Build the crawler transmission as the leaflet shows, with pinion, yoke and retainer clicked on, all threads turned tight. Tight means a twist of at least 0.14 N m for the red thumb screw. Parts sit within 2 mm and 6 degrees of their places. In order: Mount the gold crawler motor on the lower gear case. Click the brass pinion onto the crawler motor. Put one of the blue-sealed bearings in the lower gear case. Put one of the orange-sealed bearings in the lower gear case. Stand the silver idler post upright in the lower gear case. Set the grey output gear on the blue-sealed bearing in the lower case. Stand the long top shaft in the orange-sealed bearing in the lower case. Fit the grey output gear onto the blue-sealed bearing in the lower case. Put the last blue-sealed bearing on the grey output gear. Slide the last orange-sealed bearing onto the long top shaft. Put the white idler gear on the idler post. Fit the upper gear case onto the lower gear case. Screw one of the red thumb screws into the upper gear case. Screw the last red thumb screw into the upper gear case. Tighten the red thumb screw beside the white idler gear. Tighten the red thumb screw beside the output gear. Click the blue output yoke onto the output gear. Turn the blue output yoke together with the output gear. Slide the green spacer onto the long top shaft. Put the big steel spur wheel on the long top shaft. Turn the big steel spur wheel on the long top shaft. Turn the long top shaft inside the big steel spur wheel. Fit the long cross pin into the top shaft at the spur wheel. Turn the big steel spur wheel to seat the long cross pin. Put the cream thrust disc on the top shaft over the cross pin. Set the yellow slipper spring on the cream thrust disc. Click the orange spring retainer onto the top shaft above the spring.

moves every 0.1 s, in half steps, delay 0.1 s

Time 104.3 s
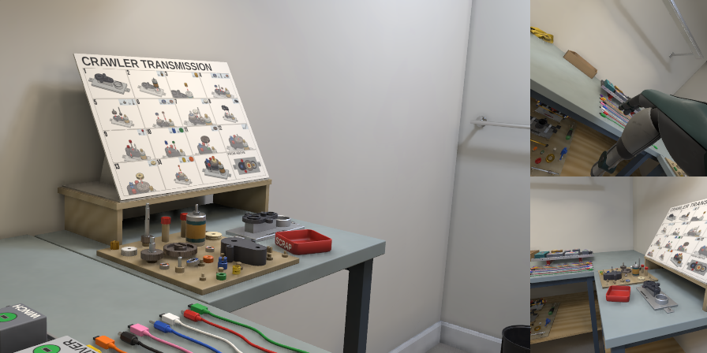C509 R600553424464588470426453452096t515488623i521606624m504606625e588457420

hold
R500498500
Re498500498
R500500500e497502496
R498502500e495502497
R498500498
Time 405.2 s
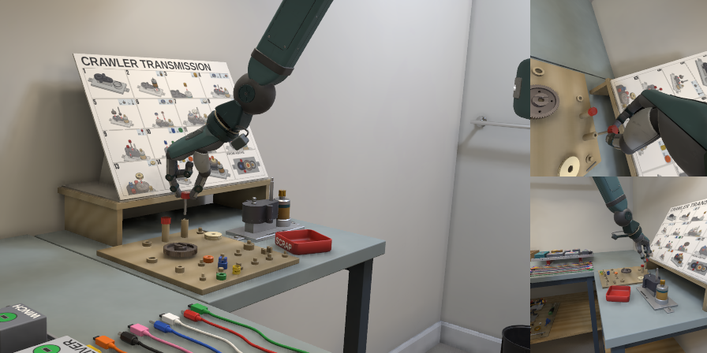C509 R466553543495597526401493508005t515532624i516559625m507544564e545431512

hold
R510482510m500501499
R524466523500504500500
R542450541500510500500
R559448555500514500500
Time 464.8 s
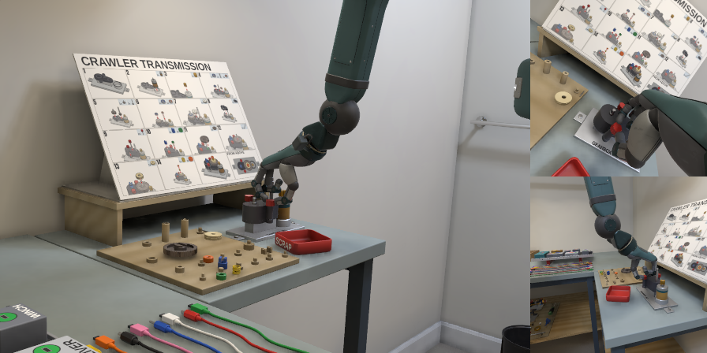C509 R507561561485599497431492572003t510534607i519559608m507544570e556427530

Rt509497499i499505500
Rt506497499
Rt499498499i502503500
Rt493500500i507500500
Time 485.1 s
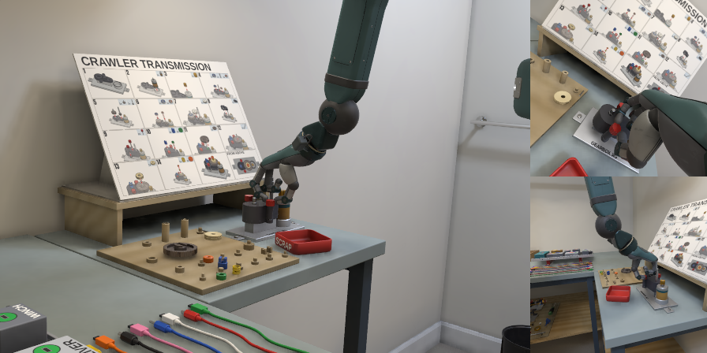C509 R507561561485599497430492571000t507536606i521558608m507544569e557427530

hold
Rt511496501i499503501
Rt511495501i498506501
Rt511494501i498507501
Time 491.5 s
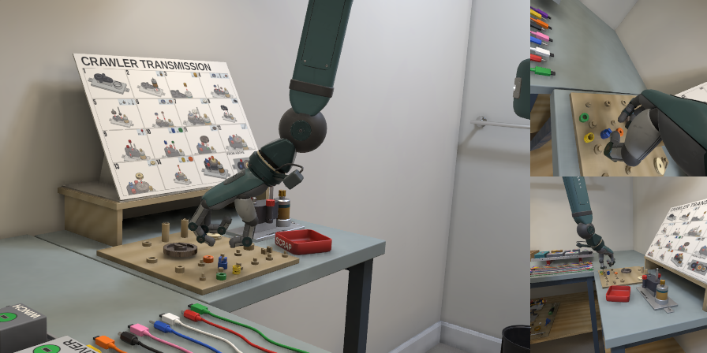C509 R487566498497600508400497504011t518529606i517566608m506543574e540430494

R499528503t500507497i501492496m500500498
R499530503t500503499i501496498m500500499
R498522501t500507497i501493497m500500497
R500512500t500498502i500503502m500500502
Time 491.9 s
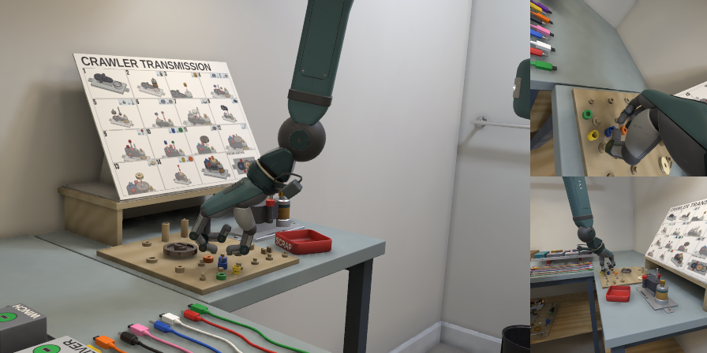C509 R487571499497600508400497504003t518533605i518560606m506543573e539435494

Rt500497502i499503502
R501502502500500500500t500495503i499504502m500500502
Rt500495503
hold
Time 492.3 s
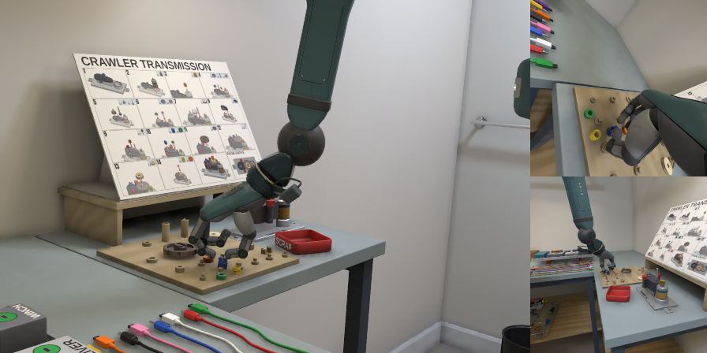C509 R487572499497600508400496504004t518533605i518563607m506543574e539435494

Rt500501502i501495500
Rt500502501m500501500
Rt500502501
Rt499501501i500495500
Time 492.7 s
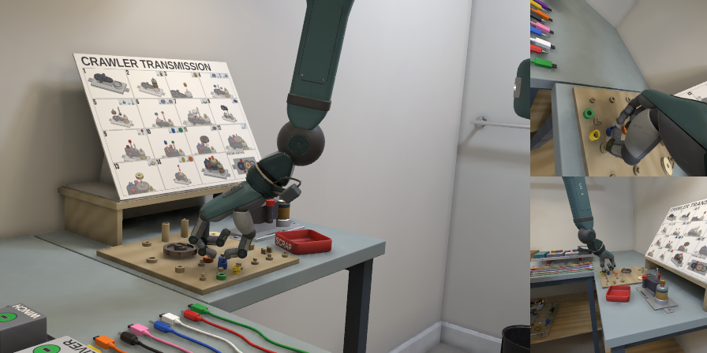C509 R487572499497600508400496504001t518535605i519559608m506543574e539435494

Rt499501501i500495500
Rt499501501i500495500
Rt500499501i500498499
Rt501502499i501496497m500500498
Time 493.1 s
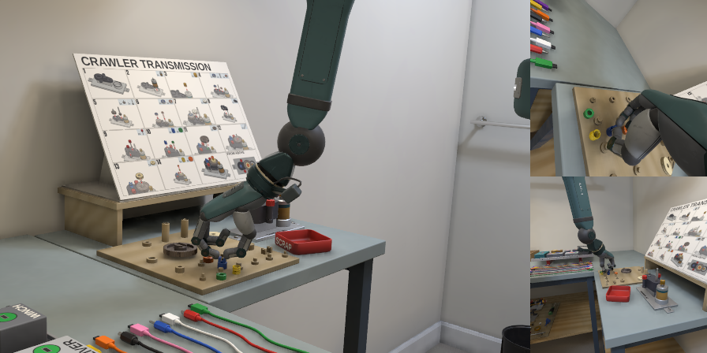C509 R487572499497600508400496504000t517537605i519555608m506544574e539435494

R503502501t501501500m500500497
R502492499t501503500i501495498m500500497
R502482499t500502500m500500497
R502474499t500503499i500496499m500500497
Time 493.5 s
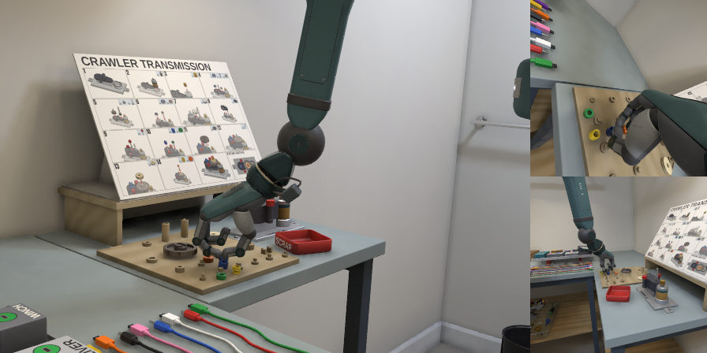C509 R487571499497600508400497504000t518539605i519552606m506544571e539433494

R501474502t500504499i501496499m500500497
R500484500t500505498i501495498m500500497
Rt501506498i501495498
R500500500t501507497i501494497m500501498
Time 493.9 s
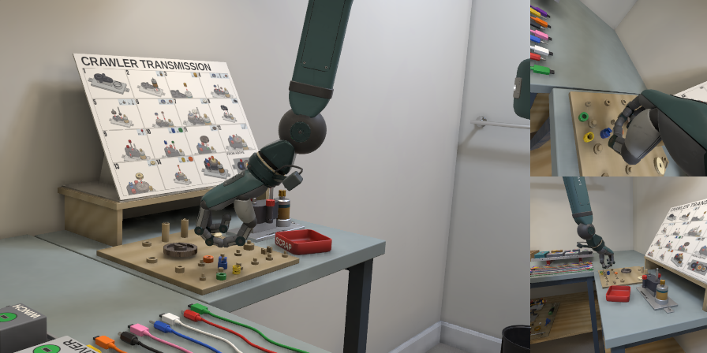C509 R487567499497600508400497504000t518539605i520550606m506544567e540430494

R500500500t501508497m500501498
Rt501505497i500496497m500500499
Rt500499499i497503499m500499504
Rt500491501i497512501m500500506
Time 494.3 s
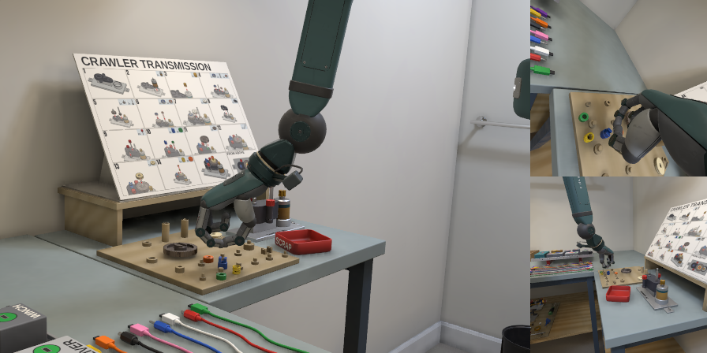C509 R487567499497600508400497504000t518540605i521550607m506544565e540430494

Rt500490502i498513501m500500506
Ri498510501m500500506
hold
Rt500499500i499501500m500500502
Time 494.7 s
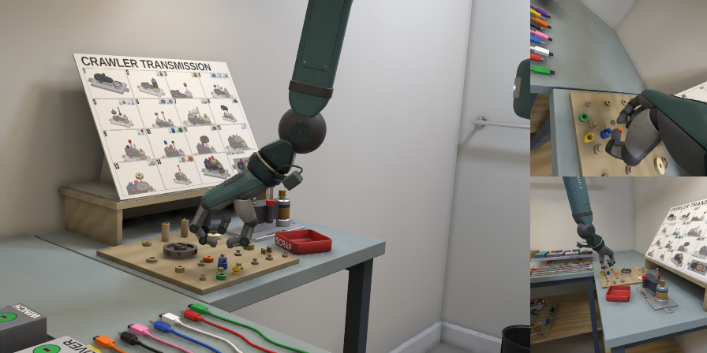C509 R487567499497600508400497504007t518531606i518563608m506544573e540430494

hold
Ri500499500
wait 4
R500498500
hold
hold
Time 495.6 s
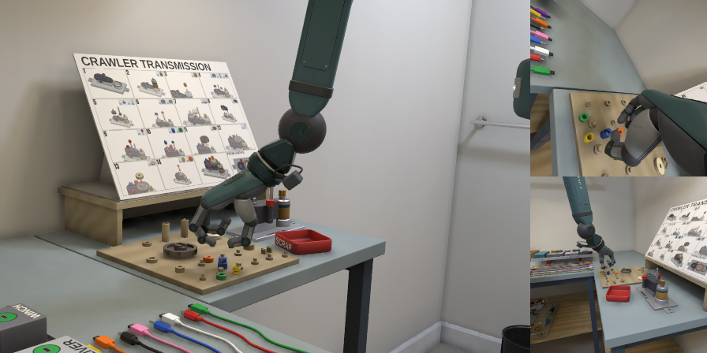C509 R487567499497600508400497504008t518531606i518563608m506544574e540430494

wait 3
R500516500
R499530503
R501532502
R500522500
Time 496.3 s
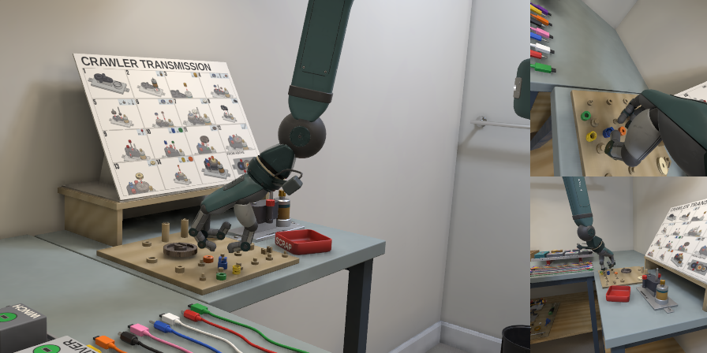C509 R487571499497600508400497504008t518531606i518563608m506544574e539434494

R500510500
R500504500
hold
hold
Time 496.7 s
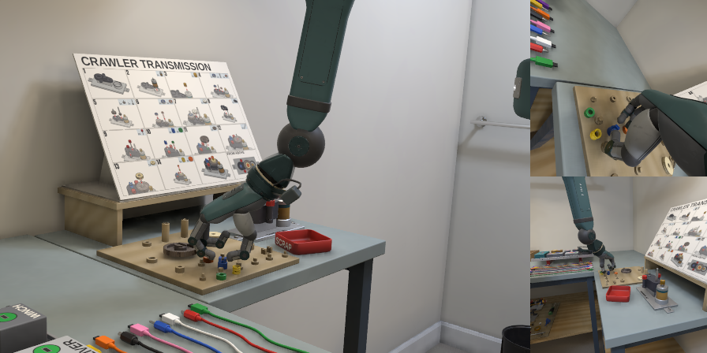C509 R487573499497600508400497504008t518531606i518563608m506544574e538435494

Rt500505500i501495500
hold
Ri501495500
Rt500499500i500497500
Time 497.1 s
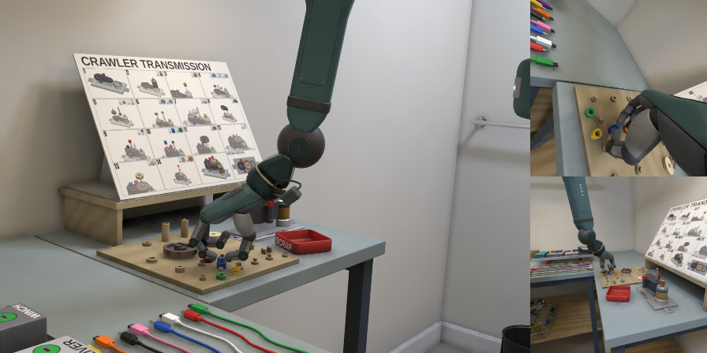C509 R487573499497600508400497504002t518534607i519559608m506544574e538435494

Rt500501498i500497498m500500499
Rt501505496i501494496m500500497
R500498500t501509495i502492495
R500488500m500500497
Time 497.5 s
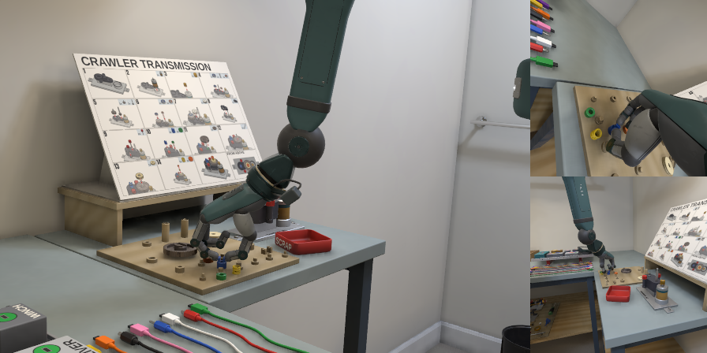C509 R487573499497600508400497504002t518534606i519558607m506544572e539435494

R501478502t500510496i501491496m500500497
R501474502t501510496m500500497
R500474500i501490495m500500497
R500484500m500500497
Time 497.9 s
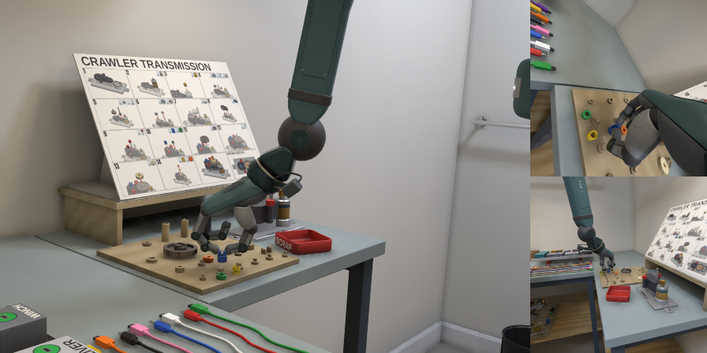C509 R487569499497600508400497504002t518534606i518558608m506544569e540431494

hold
Rm500500497
R500500500
R501498502
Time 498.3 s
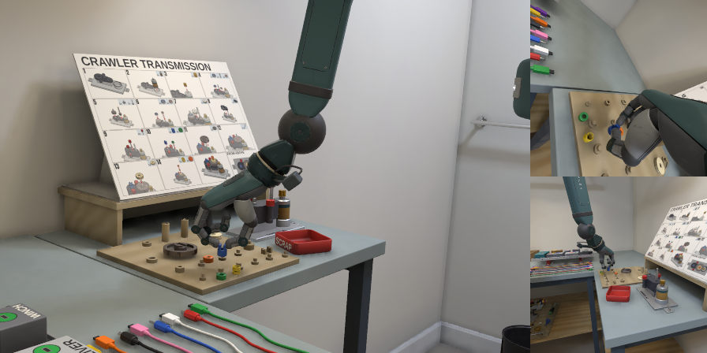C509 R487567499497600508400497504002t518534607i518558608m506544565e540430494

R504484516500504500500m500501498
R505470536500508500500
R509456559500512500500
R513450579500516500500
